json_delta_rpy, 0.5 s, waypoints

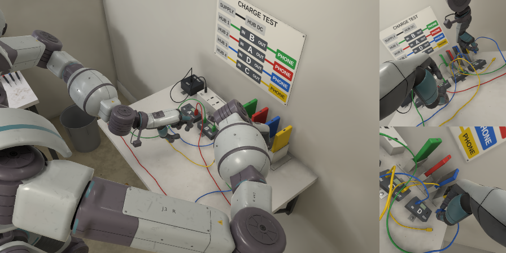R 733 -221 909, -2 -36 -93, 100 7 -5, 1, tips 27 43 153, 24 74 154, 9 55 84. L 584 28 904, 49 -18 -85, -84 16 -52, 13, tips 24 -35 133, 26 -82 135, 8 -54 92. Base. Camera 73 -696 1882, 41 55 -73, 80 -60 0

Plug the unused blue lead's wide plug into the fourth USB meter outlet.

{"right": {"position": {"x": -1.1, "y": 1.2, "z": -37.9}, "rotation": {"roll": -1.9, "pitch": -0.4, "yaw": 0.1}, "grip": 0.00, "thumb": {"thumb_x": 1.9, "thumb_y": 16.8, "thumb_z": -5.4}, "index": {"index_x": 2.6, "index_y": -16.4, "index_z": -5.7}, "middle": {"middle_x": -0.1, "middle_y": 0.0, "middle_z": -0.1}}, "left": {"position": {"x": 25.4, "y": -36.6, "z": -5.5}, "rotation": {"roll": 3.3, "pitch": -4.9, "yaw": -1.7}, "thumb": {"thumb_x": 0.6, "thumb_y": 0.0, "thumb_z": 0.0}, "index": {"index_x": 0.2, "index_y": -0.5, "index_z": -0.7}, "middle": {"middle_x": 0.0, "middle_y": -0.2, "middle_z": -0.1}}, "base": {"forward": 0.0, "left": 0.1, "turn_left": 0.0}}
